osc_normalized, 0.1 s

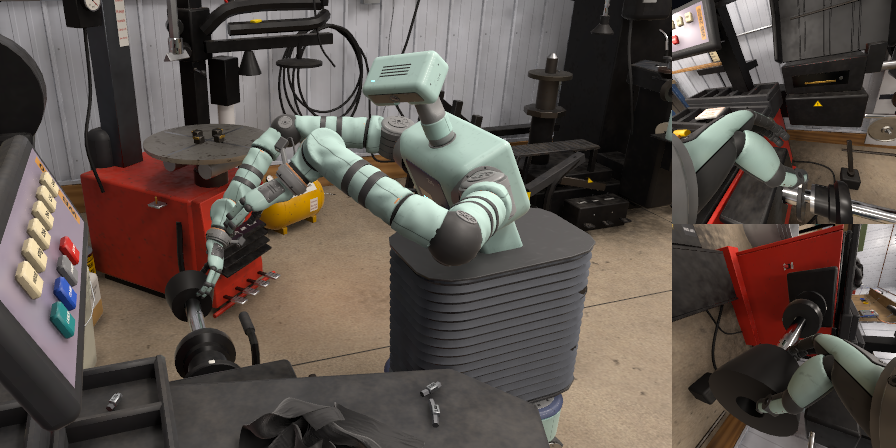R 744 -134 613, 61 0 -79, -1 100 -1, 64, tips 14 4 104, 18 80 105, 4 80 105. L 693 215 925, 37 -42 -83, -80 -59 -6, 46, tips 13 -10 105, 18 -68 105, 4 -68 106. Camera 878 1278 1403, -30 -86 -41, -95 33 1

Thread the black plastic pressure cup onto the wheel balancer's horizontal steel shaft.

[-0.001, 0.055, -0.004, 0.019, 0.008, 0.016, -0.22, 0.000, 0.000, 0.000, 0.000, 0.000, 0.000, 0.000, 0.000, 0.000, 0.000, 0.000, 0.000, 0.000, 0.000, 0.000, -0.15, 0.000, 0.000, 0.000, 0.000, 0.000, 0.000, 0.000, 0.000, 0.000]
